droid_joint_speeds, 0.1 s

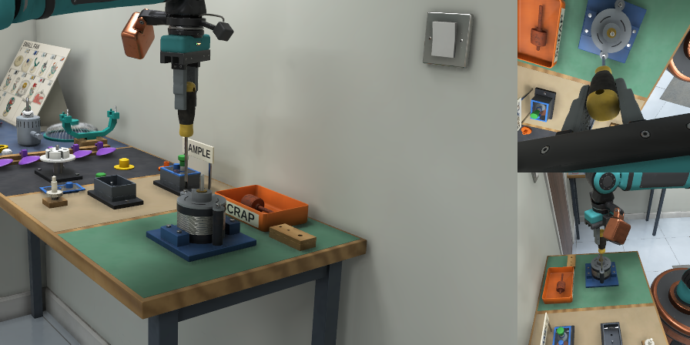R joints 4 2 82 0 95 -106, 682 -51 256, 1 0 -100, -98 -20 -1, 31. Camera -278 -803 442, 83 51 -25, 53 -85 4

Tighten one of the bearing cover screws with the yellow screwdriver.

[0.01, -0.01, 0.04, 0.01, -0.04, -0.63, 0.80]
